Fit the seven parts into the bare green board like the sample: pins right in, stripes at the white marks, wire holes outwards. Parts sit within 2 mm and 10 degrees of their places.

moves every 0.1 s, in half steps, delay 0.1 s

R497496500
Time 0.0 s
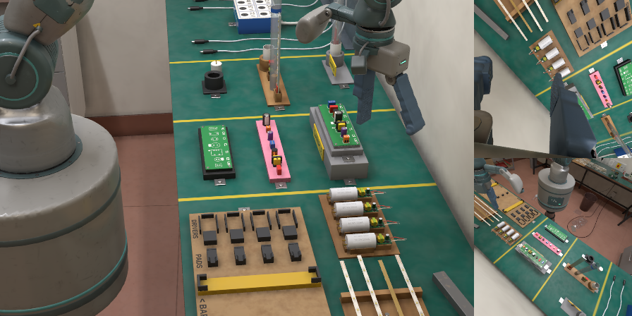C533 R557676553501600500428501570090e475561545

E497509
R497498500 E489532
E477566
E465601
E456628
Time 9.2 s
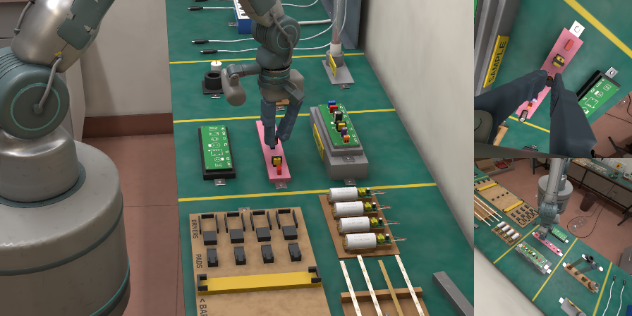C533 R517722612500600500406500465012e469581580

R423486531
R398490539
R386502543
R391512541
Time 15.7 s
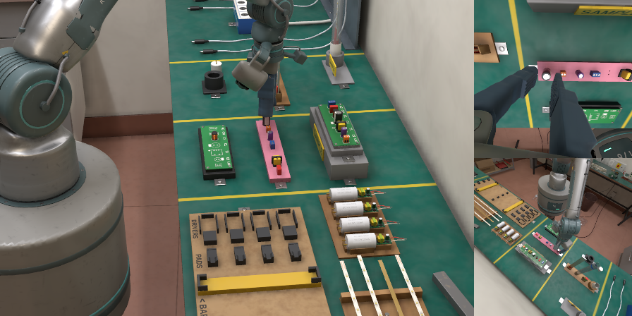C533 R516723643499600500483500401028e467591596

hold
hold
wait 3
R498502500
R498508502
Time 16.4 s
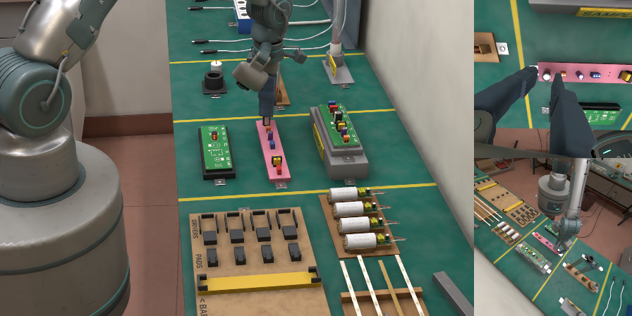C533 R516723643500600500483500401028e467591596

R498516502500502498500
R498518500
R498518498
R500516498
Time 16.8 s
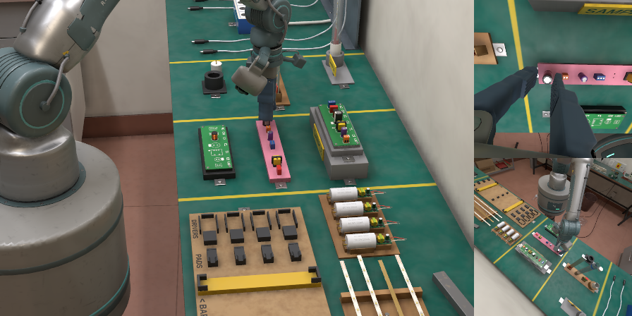C533 R516726644500600500482500402028e468592597

R500512500
R498506502
R498502502
hold
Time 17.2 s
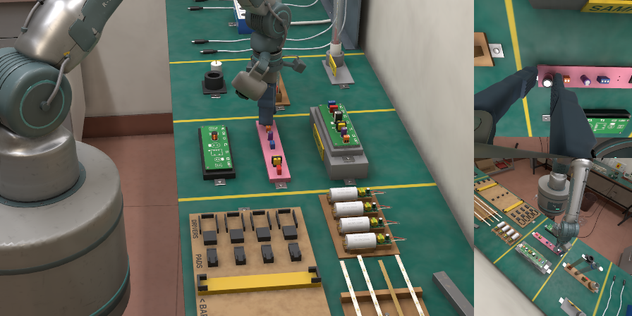C533 R516729644500600500482500402028e468594598

hold
R500496498500500500481
hold
hold
hold
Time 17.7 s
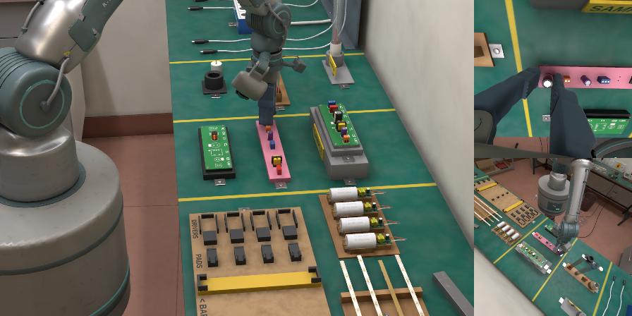C533 R516729644500600500482500402017e469594598

hold
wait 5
R496486499500502500500
R493476495500506500500
R483464487500520500500
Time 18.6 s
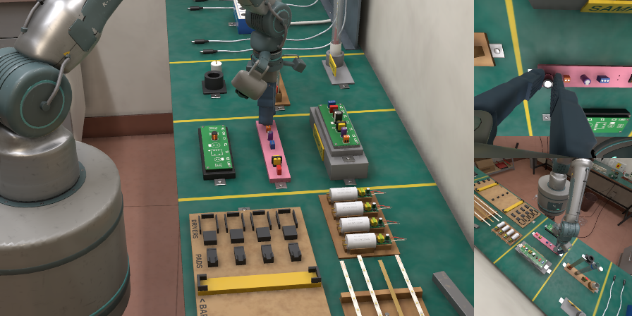C533 R516727644500600500482500402016e468594598

R473462477500536500500
R457470465500558500500
R445484454500576500500
R435496448500588500500
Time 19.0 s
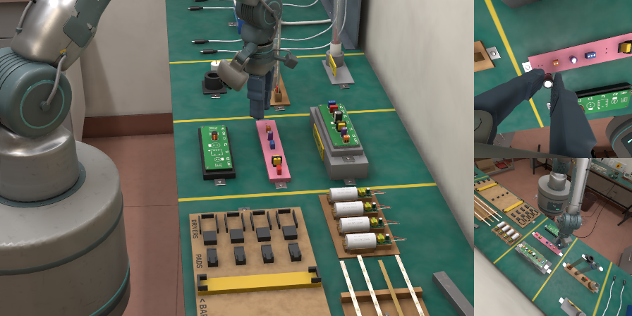C533 R508722638501600500446501416016e463585593

R431498444498594501500
R430498442498596501500
R433496443499596502500
R437498449500590500500
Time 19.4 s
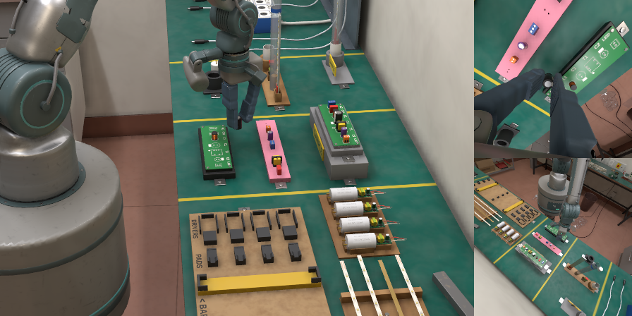C533 R495721627501600500406501466016e457577588

R445498457500578500500
R458502465498560500500
R471504476498542502500
R486506487500522502500
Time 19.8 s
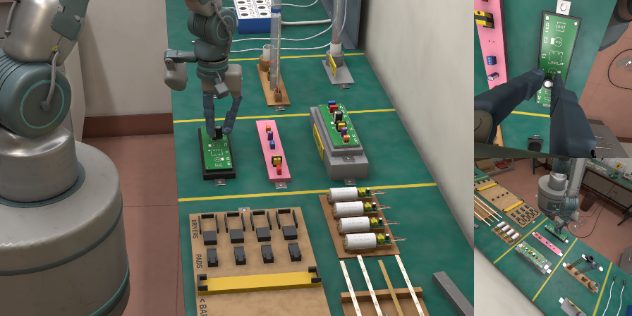C533 R487722620501600500400501507016e454574586

R495508494500508500500
hold
hold
hold
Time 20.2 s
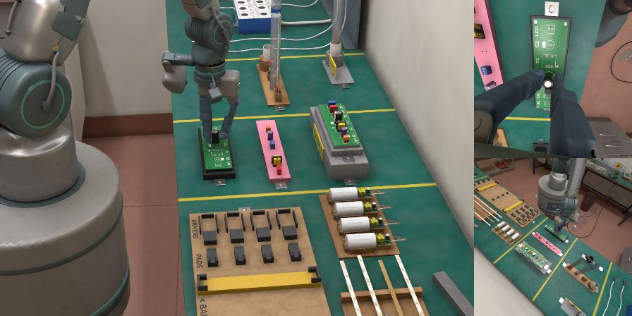C533 R485724619500600499401500514016e454575587

R498498498
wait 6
R500498500502500502500
R500500500503500504500
R500504500503500504500
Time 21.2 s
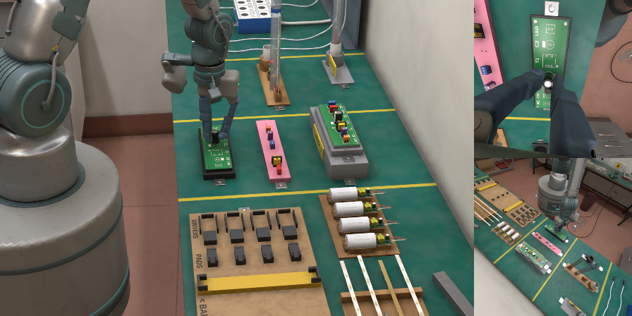C533 R485724619500600500401500514016e454575587

R500504498
R498504498
hold
hold
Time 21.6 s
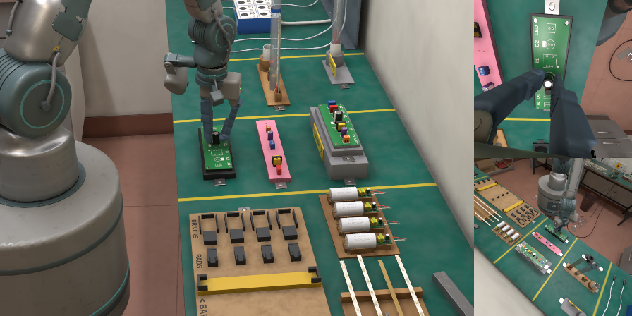C533 R486725619498600501401498514016e455575587

R500500500
R500502500
R500504498
hold
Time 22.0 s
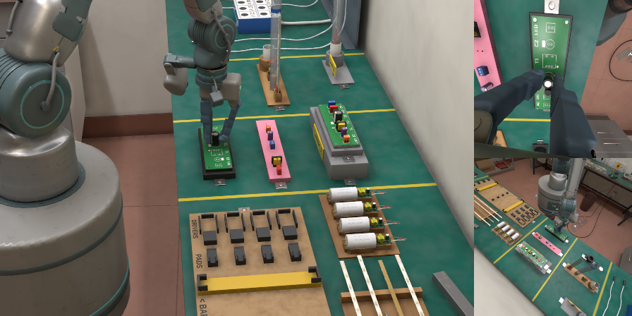C533 R486725619498600501401498514016e456576587

hold
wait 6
R500498498500500500510
R500498498500500500508
hold
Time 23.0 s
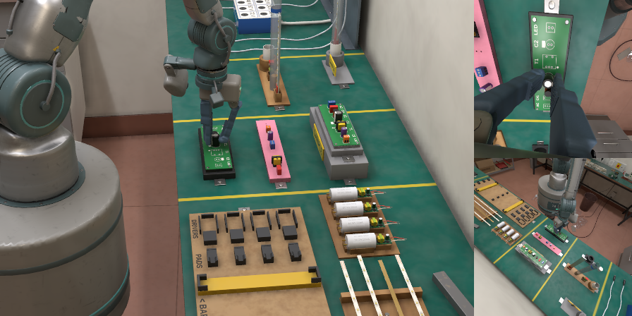C533 R486726619498600501401498514016e456576587

hold
hold
hold
hold
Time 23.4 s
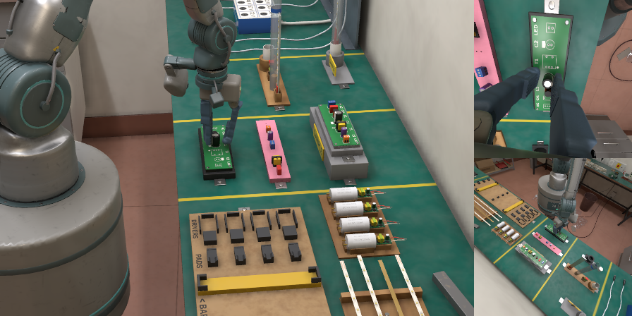C533 R486726619498600501401498514024e456576587

hold
R498488498
R500476500
R510464502500492500500
R525460506500482500497
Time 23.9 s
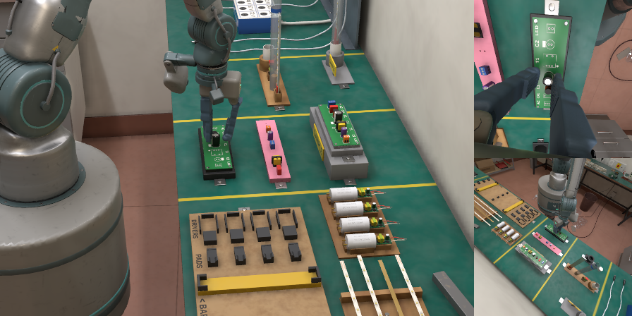C533 R486723619498600501401498513024e455575586

R548468512500466500500
R564484518500454500500
R579496522500444498500
R585502525500440498500
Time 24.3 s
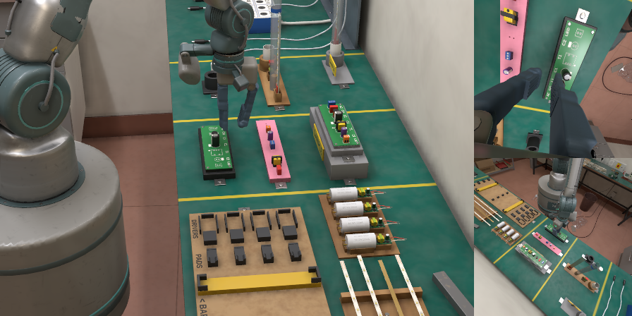C533 R496718622498600500401498488021e456574584

R584512522502442498500
R577524521502448499500
R559528514501460498500
R539524511501472498500
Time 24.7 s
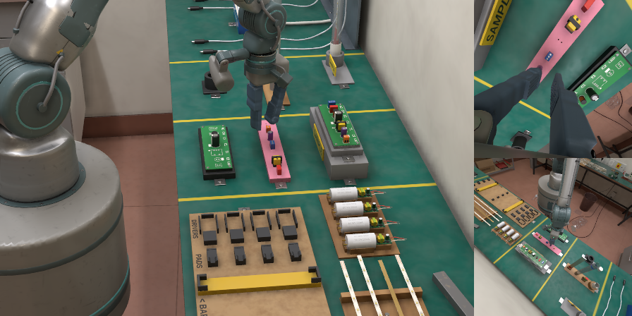C533 R513722627498600500413499451021e465582587

R519512504502486497500
hold
hold
hold
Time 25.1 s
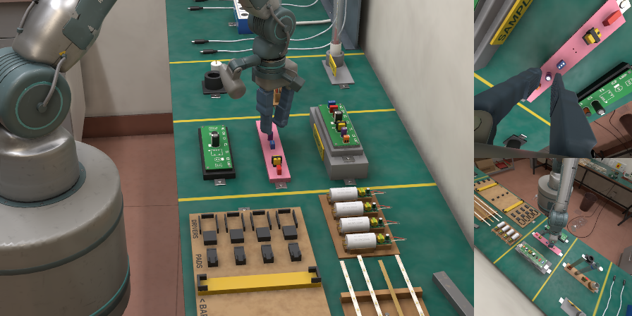C533 R517724628500600501418500443021e469586588

hold
hold
R497498501
hold
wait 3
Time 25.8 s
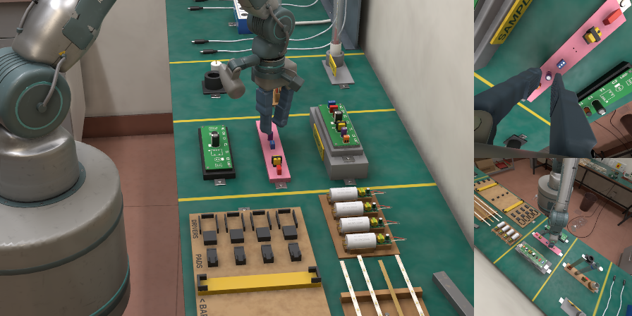C533 R516724628500600501417500444021e469586588

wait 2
R498500499498498499500
R499504502
R499512502
R498516499
R498520499
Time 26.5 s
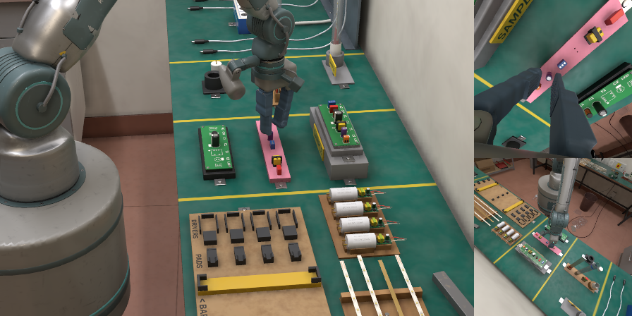C533 R517726628500600500418500443021e469587589

R498518499500500500500
R500514500
R502508501
hold
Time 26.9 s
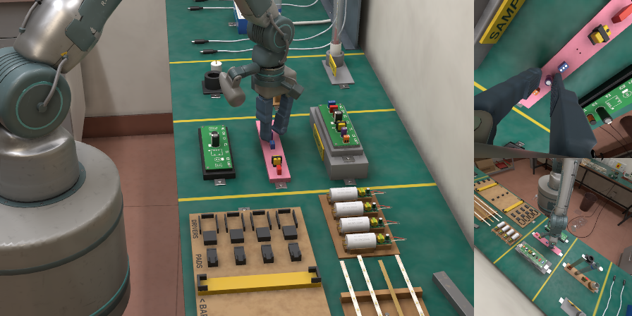C533 R517730628500600500418500443021e471590591

hold
hold
R498498499500500500485
hold
hold
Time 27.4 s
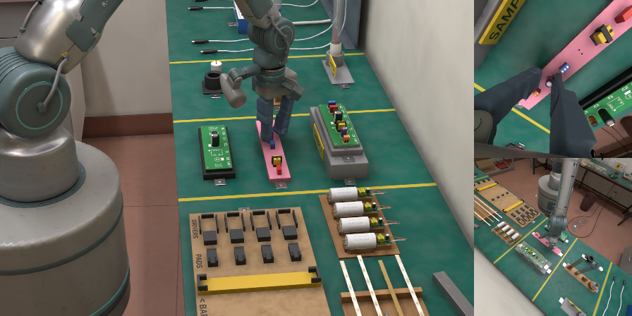C533 R517730629500600500418500443021e471590591

hold
hold
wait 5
R498486499
R497474498500502500500
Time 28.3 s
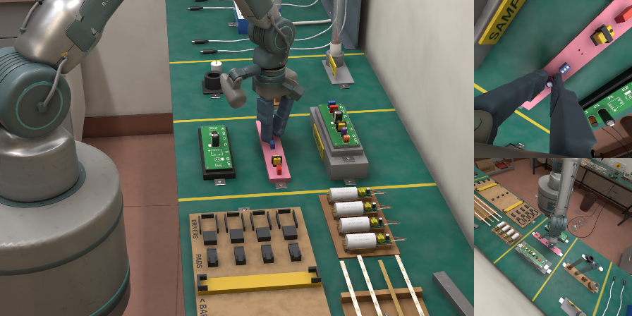C533 R517730629500600500418500443011e471590591

R495464497500508500500
R491464496500520500500
R485472490500540500500
R478486487500558500500
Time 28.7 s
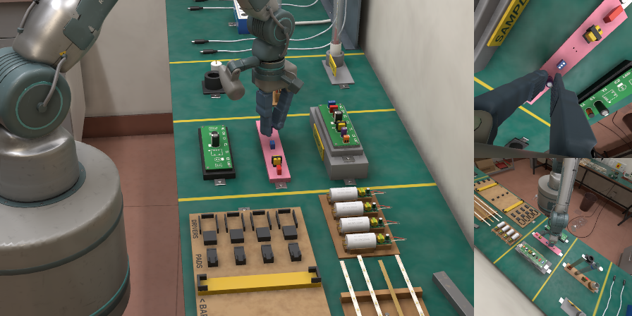C533 R516724628500600500413500451011e468586588

R471496481498578499500
R468498478498592499500
R466498477500600500500
R467496475500600500500
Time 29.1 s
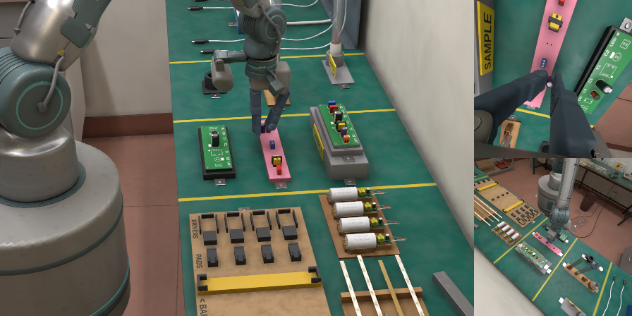C533 R511723625500600499400500496011e466583587

R468496474500602500500
R467498475498602501500
R469498476500602500500
R470498475500602500500
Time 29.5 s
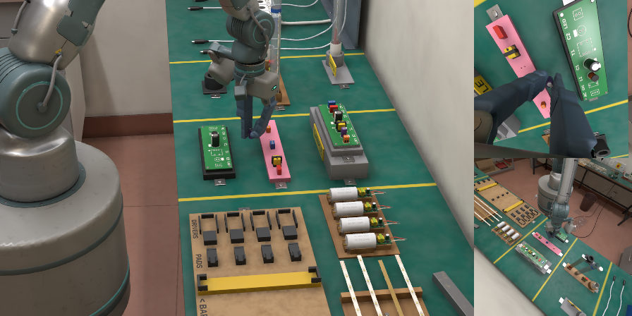C533 R505723620500600500422500562011e463580585

R470498474498602499500
R470498473498602499500
R470498472498602499500
R471496472500602500500
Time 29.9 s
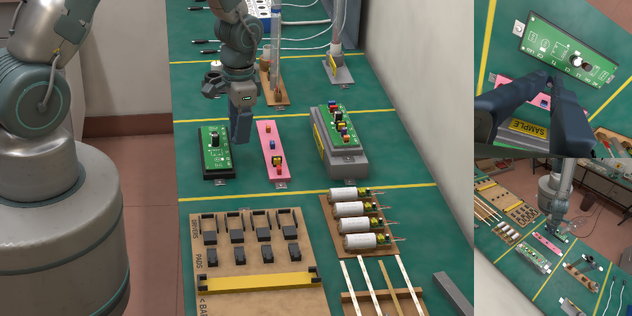C533 R499723614500600500490500600011e460576582

R470496472500602500500
R471498471498598500500
R473502472498588501500
R477504476497574499500
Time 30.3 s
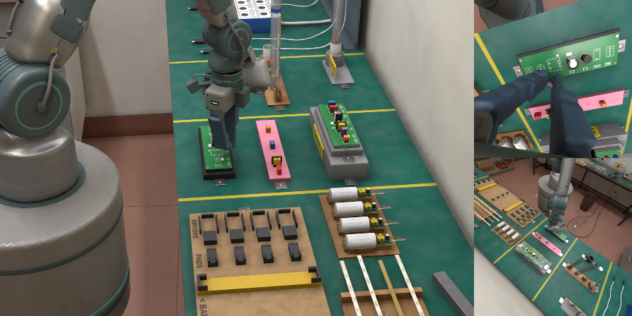C533 R494723609500600500550500587011e459574581

R485508484499552498500
R490508490500532500500
R494506495500516500500
hold
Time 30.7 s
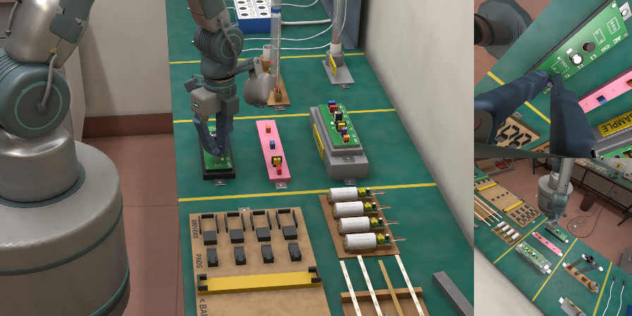C533 R490725606500600500579500561011e459574580

hold
hold
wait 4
R498498499503502500500
R498502499506502495500
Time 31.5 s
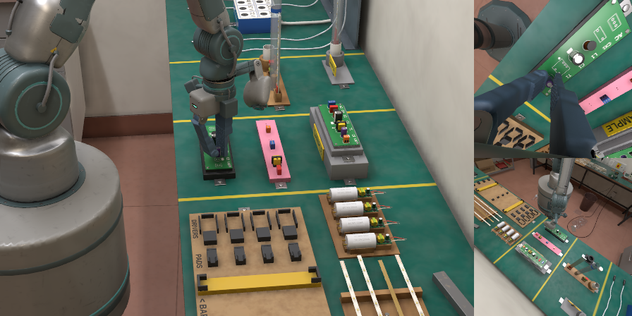C533 R490725606500600500581500559011e459574580

R498504499
R498504499503500495500
R500502500
R498500499
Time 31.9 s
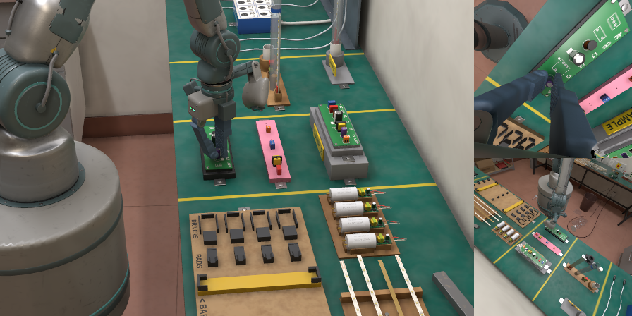C533 R490726606503600503581496558011e459574580

R498500499
hold
R500502500
R498502499
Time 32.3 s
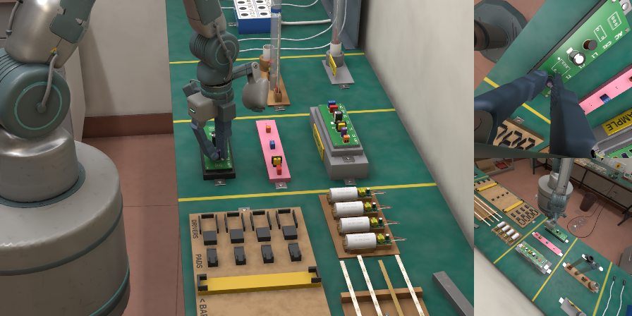C533 R490727606503600503581496558011e459574580

R498502499
R498500499
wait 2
R498498499500500500510
R498498499500500500507
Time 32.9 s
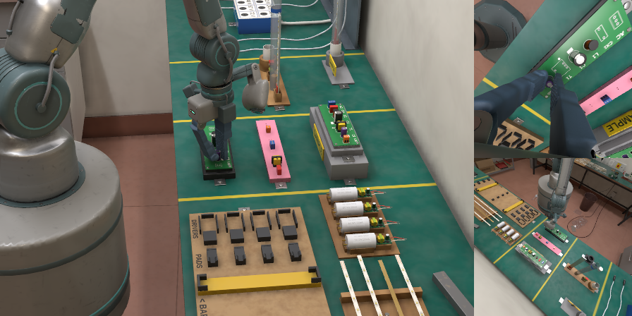C533 R490727606503600503581496558011e460575581

hold
hold
hold
hold
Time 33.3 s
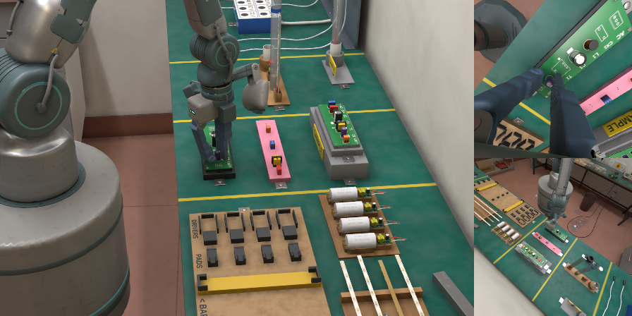C533 R490727606503600503581496558018e460575581

hold
hold
R501488503502498501500
R504478508505494503500
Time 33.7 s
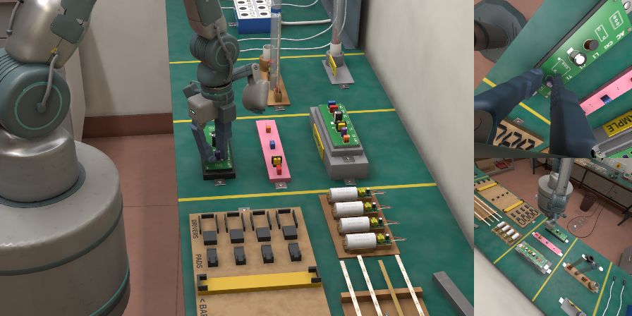C533 R490727606503600503581496558018e459574580

R514468519510484510500
R521468532516470516503
R532474550522456524500
R538484562526446531500
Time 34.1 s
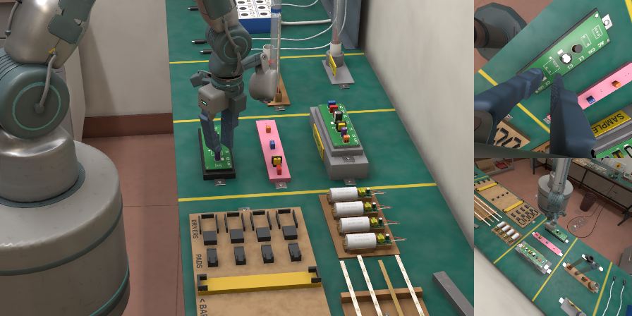C533 R494722610494599510572497569021e460573577

R547490571526440539500
R550492575525434544500
R549492573520434547500
R544492570515436546500
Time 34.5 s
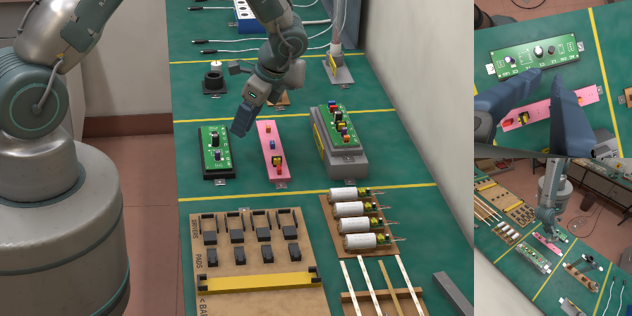C533 R503720625461591516537499593021e473585580

R540500562508442542500
R535508556504450538500
R525516541501462530500
R515518528501472520500
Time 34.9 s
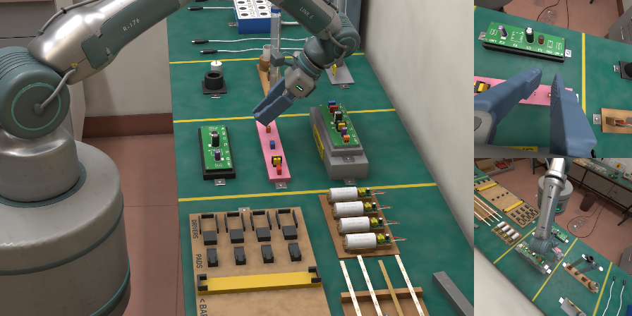C533 R512721637434575500500500600021e487614592

R506512512500484510500
hold
hold
hold
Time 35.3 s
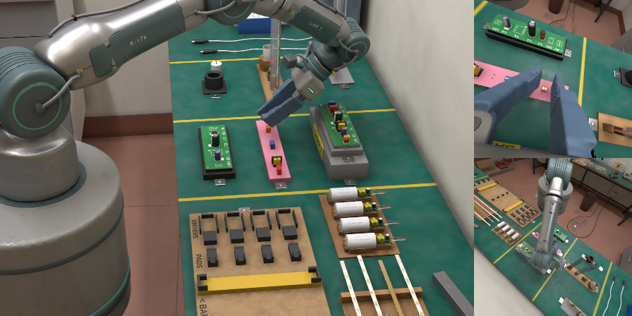C533 R513723640429570493490500599021e490630596

hold
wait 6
R494502497500502500500
R490506495
R493512493500502498500
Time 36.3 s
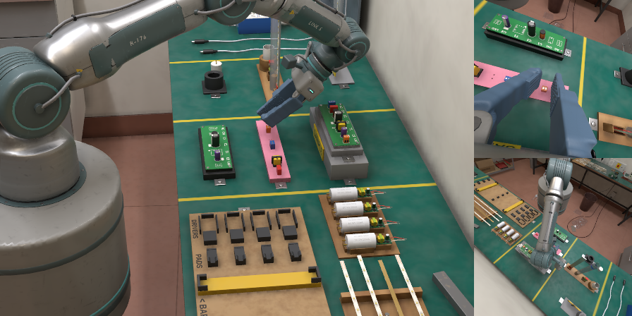C533 R513723640429570493491500600021e490630596

R494512495
R498514498
R498514500
R498510498
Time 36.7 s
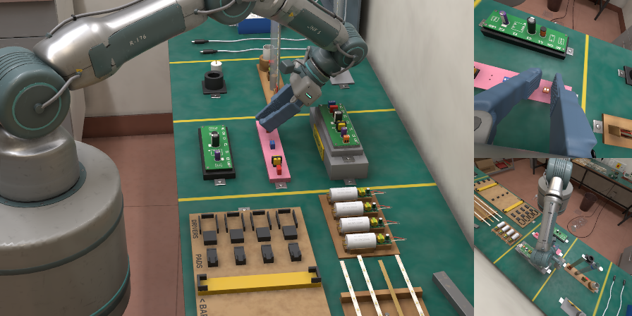C533 R512726639430571494491500600021e491630596

R496504498
R496500496
hold
hold
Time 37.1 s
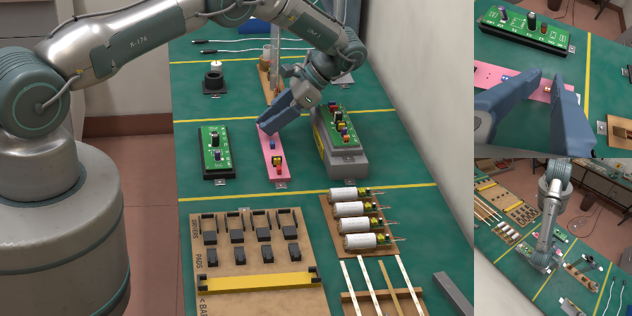C533 R512728639430571494491500600021e491631596

R498498500500500500485
hold
hold
hold
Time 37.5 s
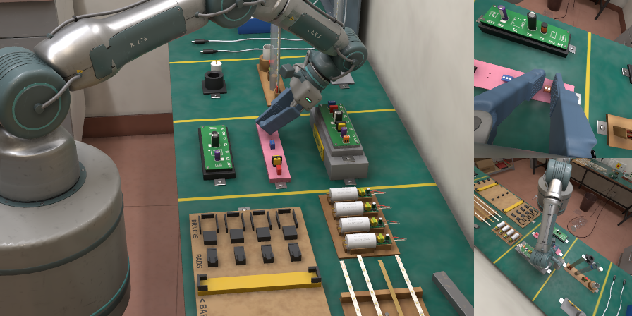C533 R512728639430571494491500600010e491632596

hold
hold
R498498500500500500496
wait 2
R496498498
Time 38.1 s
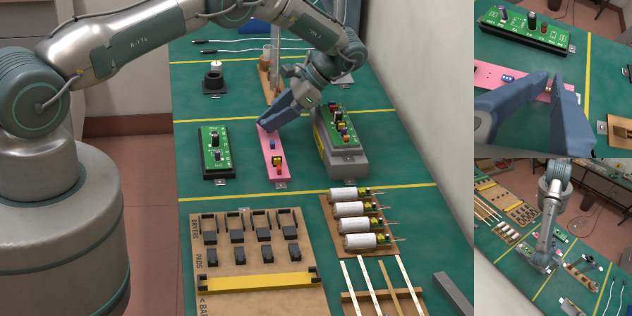C533 R513728639430571494491500600010e491632596

hold
hold
hold
R496486498500498500500
R493472493500494500500
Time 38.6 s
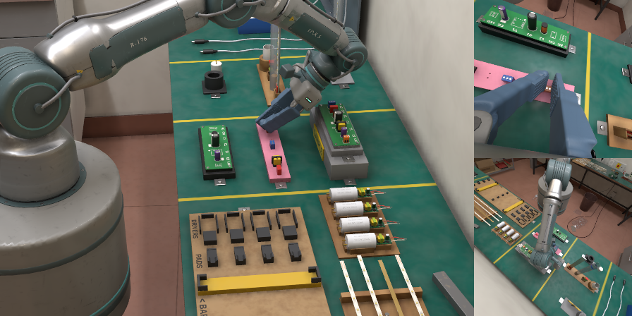C533 R512728639430571494491500600010e491632596

R486456481500480500500
R476452463500462500500
R464462442500440500500
R456476424498422500500
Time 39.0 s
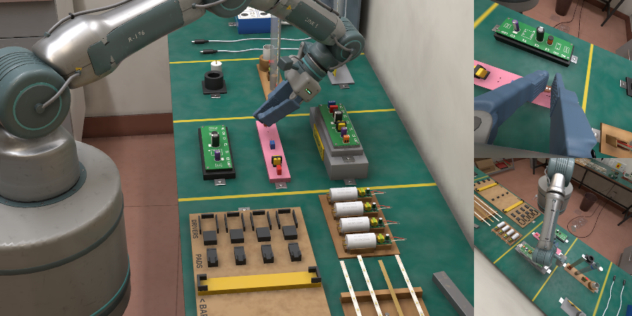C533 R509721634432571482474499596010e487622598

R448488410498408499500
R446494405498400499500
R445496400500398500500
R446496400500400500500
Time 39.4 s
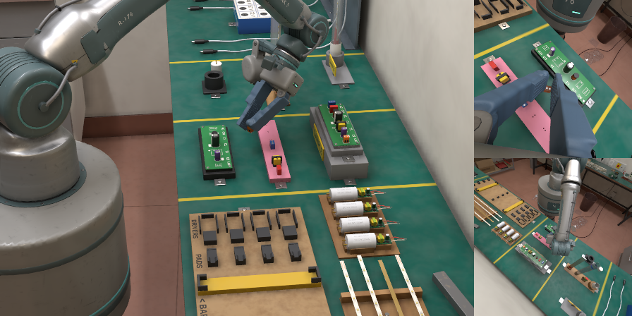C533 R501719618451571449428500569009e478611602

R450496406500406500500
R458498418499416498500
R467506438500436500500
R479514456500456500500
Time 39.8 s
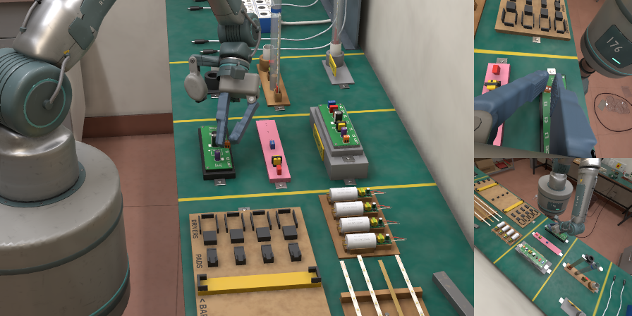C533 R491719600492571430401500511009e462594604

R490518476500478500500
R495516490500492500500
R498510498
hold
